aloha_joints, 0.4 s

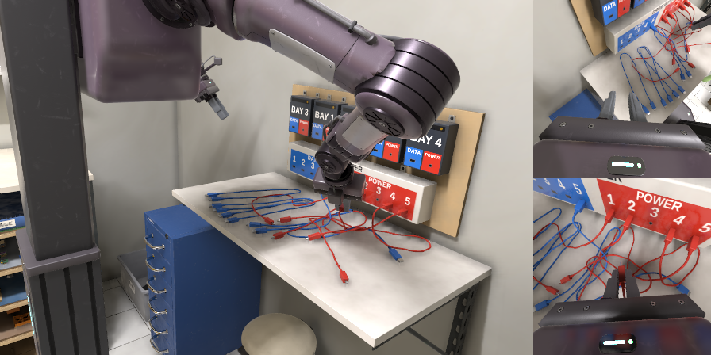R joints 46 56 -84 107 -19 -32 79, 500 -138 90, 55 30 -78, 48 -88 0, 11. L joints 57 98 -75 115 -38 14 65, 450 358 240, 44 -43 -79, -71 -71 0, 23. Torso joints 859. Base. Camera -198 -737 453, 58 75 -31, 80 -59 5
[1.000, 1.715, -1.312, 2.002, -0.664, 0.249, 1.135, 0.21, 0.809, 0.985, -1.473, 1.872, -0.335, -0.560, 1.382, 0.10, 0.859, 0.000, 0.000, 0.000]

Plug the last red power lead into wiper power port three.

[1.000, 1.716, -1.312, 2.002, -0.663, 0.248, 1.135, 0.21, 0.746, 0.841, -1.367, 1.829, -0.381, -0.927, 1.698, 0.00, 0.859, 0.000, 0.000, 0.000]
